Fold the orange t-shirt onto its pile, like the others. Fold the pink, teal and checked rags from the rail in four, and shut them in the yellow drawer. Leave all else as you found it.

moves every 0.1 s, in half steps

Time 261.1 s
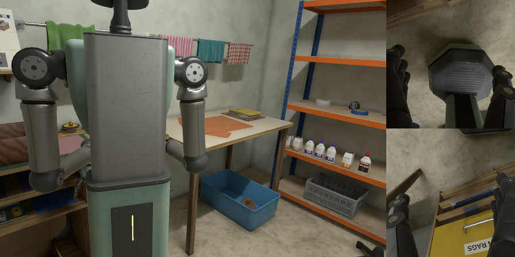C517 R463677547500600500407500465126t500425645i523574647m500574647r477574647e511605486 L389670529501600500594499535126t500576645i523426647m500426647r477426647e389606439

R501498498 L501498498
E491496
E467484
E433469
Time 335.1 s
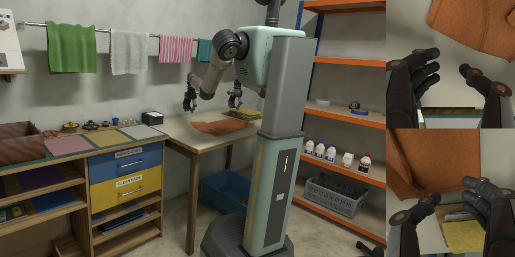C517 R591602753500600499438501578028t500478644i523525646m500524646r477525646e623555668 L504602707500600499562500422030t500523643i523475646m500475646r477476646e525555618

R480494544502488501500t500501501i500496500m500496500r500496500 L525494553503488499500t500496500i500503500m500503500r500503500
R482494540502488501500t500499501i500500501m500500501r500500501 L522494549503488499500t500484495i500508498m500508498r500508498
R483494534502490501500t500508498i500496499m500496499r500496499 L522496545502490501500t500500501i500501501m500501501r500501501
R487496525502492501500t500501500i500499500m500499500r500499500 L517496533500492500500t500500501i500500501m500500501r500500501
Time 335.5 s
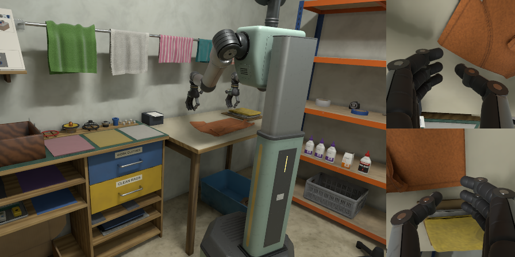C517 R588602761500600500432500573026t500478644i523523647m500522647r477524647e622545677 L508601717500600500568500427018t500516642i523480645m500480645r477481645e527545627

R490494520502494501500 L512494524500494500500t500498500i500502500m500502500r500502500
R496496509t500508498i500495499m500495499r500495499 L505496512t500503501i500501500m500501500r500501500
Rt500499501i500499500m500499500r500499500
Rt500501500
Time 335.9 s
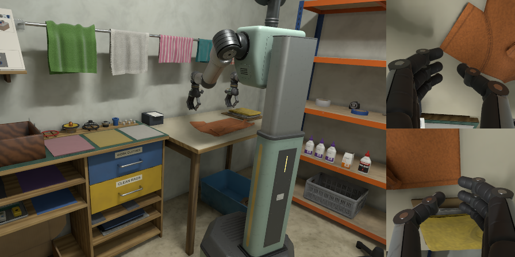C517 R587602764500600500430500572019t500482644i523520646m500519646r477521646e622541680 L510601721500600499570500428022t500520644i523480646m500480646r477481646e527540631

Rt500496502i500500501r500500501
Rt500497501
hold
Rr500499500 L498498495
R498496495
L499498493
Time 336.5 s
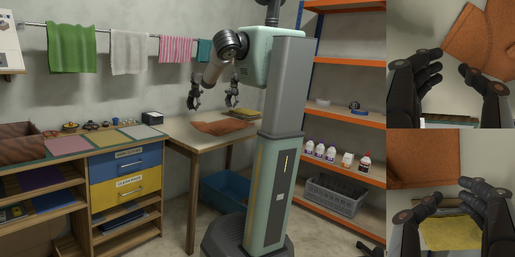C517 R587602764500600500430500572023t500479645i523520647m500520646r477520647e621541680 L510601721500600500570500428023t500521644i523480646m500480646r477480646e527540631

hold
hold
hold
R500502496 L499502497
R500512496e498504508 L499512497e497508505
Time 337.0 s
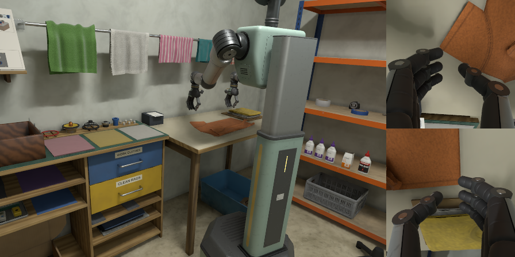C517 R587602764500600500430500572023t500479645i523520647m500520646r477520647e621541680 L510601721500600500570500428024t500521644i523480646m500480646r477480646e527540631

R500528496e498522508 L500528496e498528504
R501544498e499534506 L500544496e498538504
R499550497e499534506 L499552497e499534506
R500548496e499534506 L500550496e499534506
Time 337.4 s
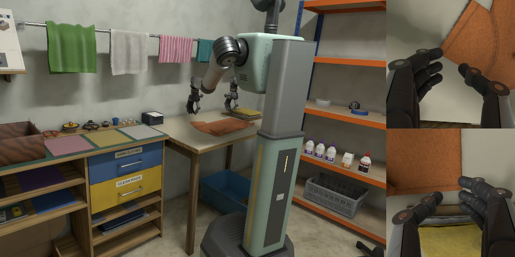C517 R587611764500600500430500572023t500479645i523520647m500520646r477520647e622549680 L510610721500600500570500428024t500521644i523480646m500480646r477480646e527548631

R500540496e497534505 L500540496e500534504
R500536496e497532505 L500536496e498534504
R500536496e497532505 L500538496e497534505
R500532496e497532505 L499534497e497534505
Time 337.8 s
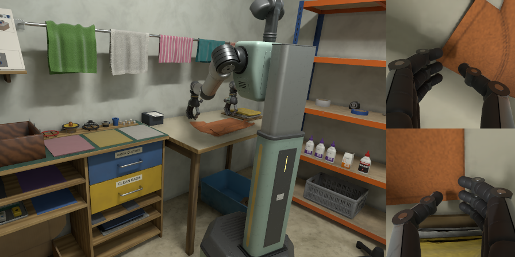C517 R587621764500600500430500572023t500479645i523520647m500520646r477520647e622558680 L510620720500600500570500428024t500521644i523480646m500480646r477480646e527558631

R501520498e497528505 L499520497e500530504
R499506497
hold
hold
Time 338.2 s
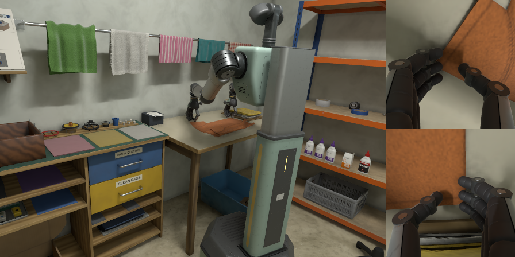C517 R587624764500600500430500572023t500479645i523520647m500520646r477520647e621563680 L510623721500600500570500428024t500521644i523480646m500480646r477480646e527562631

hold
hold
R501502498 L500504496
R502506496 L501508494
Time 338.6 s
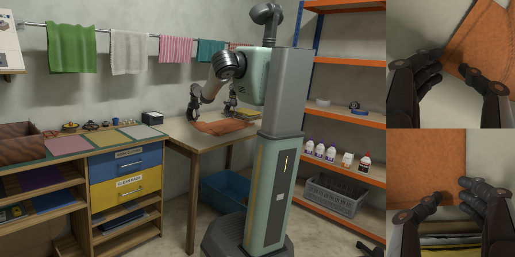C517 R587624764500600500430500572023t500479645i523520647m500520646r477520647e622563680 L510623721500600500570500428024t500521644i523480646m500480646r477480646e527562631

R502508496 L502510492
R500508496 L501508494503498499500
hold
R500500496 L500500496500500500500
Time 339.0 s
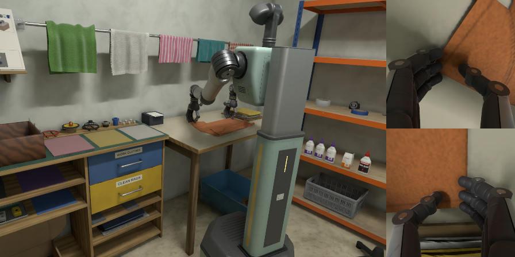C517 R587626764500600500430500572023t500479645i523520647m500520646r477520647e622563680 L510625720500600501570500429024t500521644i523480646m500480646r477480646e527564630

hold
hold
hold
R499500497 L500500496
R499502497 L500504496
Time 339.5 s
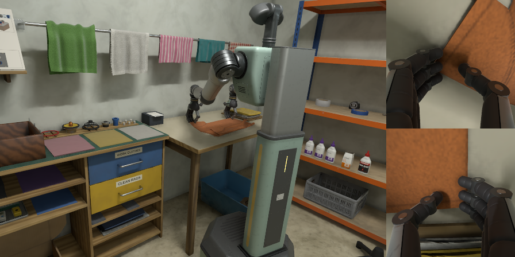C517 R587626764500600500430500572023t500479645i523520647m500520646r477520647e622563680 L510625720500600500570500429024t500521644i523480646m500480646r477480646e527564630

R502504496 L499506497
R500506496 L500506496
R499508497498498499500t500499500 L500508496t500501501m500500501
hold
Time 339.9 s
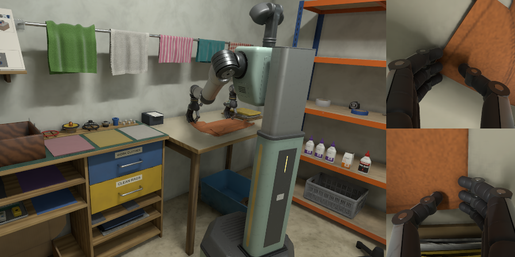C517 R587627764500600500430500571023t500479645i523520647m500520646r477520646e622562681 L510625720500600501570500429023t500521644i523480646m500480646r477480646e527563630

R500508496500500500500
Lm500499501
Lt500501501
R500506496i500501500
hold
Rr500501501 Lt500502501
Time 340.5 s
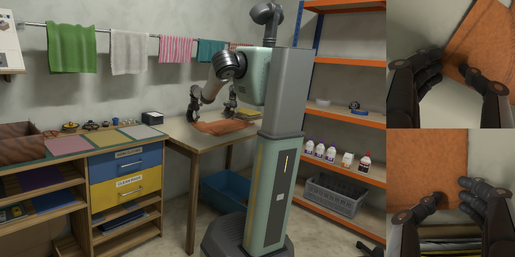C517 R587627764500600500430500571024t500478645i523520647m500520646r477519646e622562681 L510625720500600500570500429023t500521645i523480646m500481647r477480646e527563631

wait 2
R503506495r500500501 Lt500499500m500501500
Rt500508498i500496499m500497499r500496499 L501508494t500494498i500503499m500503499r500503499
R504508493t500518493i500490497m500491497r500490497 L504508493t500485495i500507498m500508498r500507498
Rt500528486i500484494m500485495r500484494 Lt500475489i500513496m500513496r500513496
